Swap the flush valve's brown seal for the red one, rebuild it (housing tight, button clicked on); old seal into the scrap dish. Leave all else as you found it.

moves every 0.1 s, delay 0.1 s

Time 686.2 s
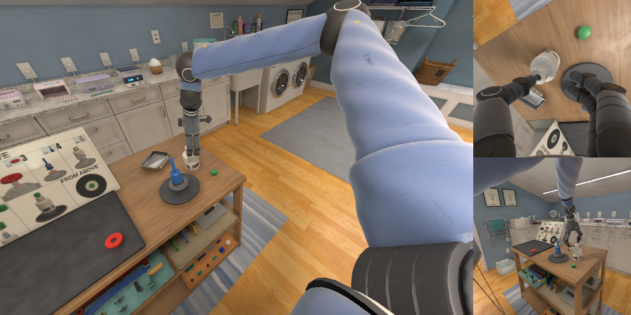C540 R448623414478596515526521406060t500459676i515541678m485541678e566512387

R512497453501526522500t500518496i500486497m500485497
R507501453499525524500t500504500i500497500m500496500e551527493
R501506452498524525500t500494501i500503501m500504501
R496508453497522525500
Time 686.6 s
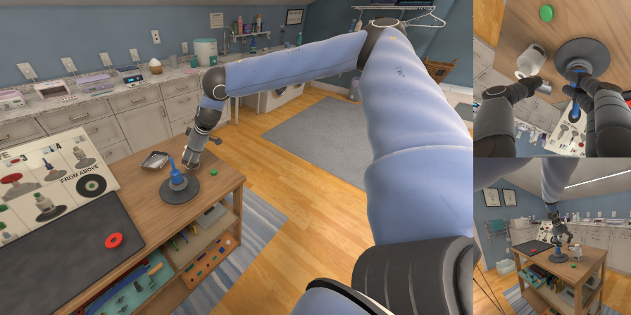C540 R451621395456585530480523405041t500469675i515533677m485532677e590521385

R490511458495519524500i500504501
R486511467495516522500
R486511479496512517500
R489510490497508511500
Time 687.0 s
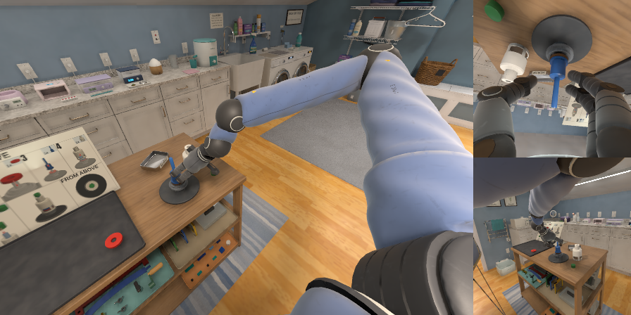C540 R447626380440570540449506414055t500461676i515538678m485538678e596535386

R493506496499504506500e505515500
hold
hold
R500499499500499500500
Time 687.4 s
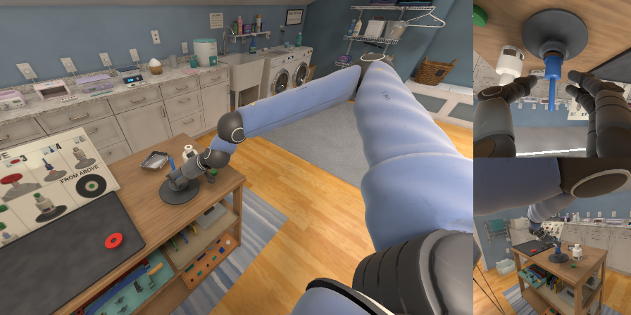C540 R445628378438566542444500417055t500460676i515538678m485538678e595541387

hold
R499498499
hold
hold
R494505502
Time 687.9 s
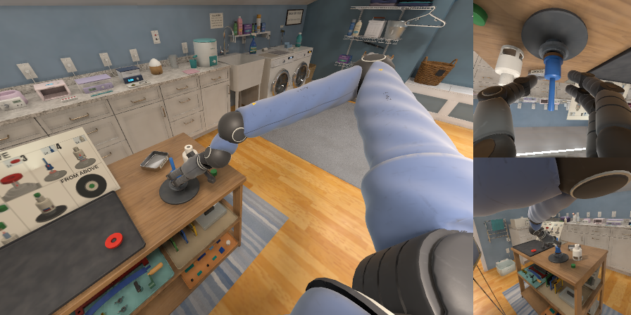C540 R444628379437566542445500417055t500460676i515538678m485538678e596541387

R488511506
R483516510
R482517510
R485514508
